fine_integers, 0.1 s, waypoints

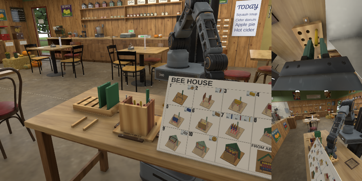R 412 342 126, 0 0 -100, 97 23 0, 19. Base. Camera 1210 562 468, -74 -59 -33, -62 78 -3
41237,34178,12564,19507,24621,54,1874,0,0,0

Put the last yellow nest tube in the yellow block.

41184,34202,12617,19410,24725,-21,806,3,1,3
